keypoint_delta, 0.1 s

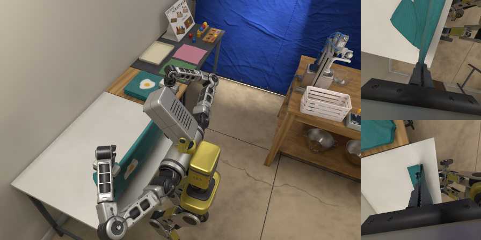R -34 1095 1204, -8 100 4, 91 9 -41, 4. L -286 1095 645, -7 100 4, 91 8 -41, 4. Base. Camera 1385, 3 73 68, 100 -4 0

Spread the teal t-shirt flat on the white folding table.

R481507510502501498510500494 L481506509502500499510502495 B500500500
